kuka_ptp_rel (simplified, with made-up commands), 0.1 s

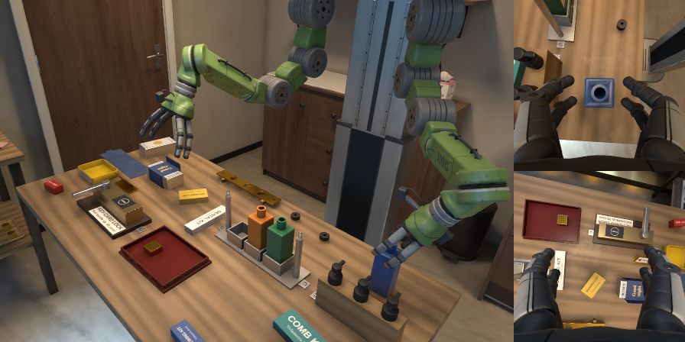R joints 8 -2 49 74 38 -115 110, 618 -272 1061, 47 -7 -88, 13 -98 14, 126, tips 18 -74 147, 18 74 147, -18 74 147, -18 -74 147. L joints 40 -9 70 32 82 -143 24, 427 355 951, 2 -51 -86, -100 -5 1, 71, tips 18 42 147, 18 -45 147, -18 -44 147, -18 44 146. Torso joints 821. Base. Camera 1131 599 1496, -63 -62 -47, -71 71 3

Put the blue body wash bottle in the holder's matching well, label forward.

L: PTP_REL {A1 -0.07, A2 0.55, A3 -2.07, A4 0.64, A5 -1.52, A6 1.76, A7 -1.43}
L: GRIP(58.3)
L: SET_index({index_x 0.0, index_y 3.9, index_z 0.0})
L: SET_middle({middle_x 0.0, middle_y 3.7, middle_z 0.0})
L: SET_ring({ring_x 0.0, ring_y -3.6, ring_z 0.0})
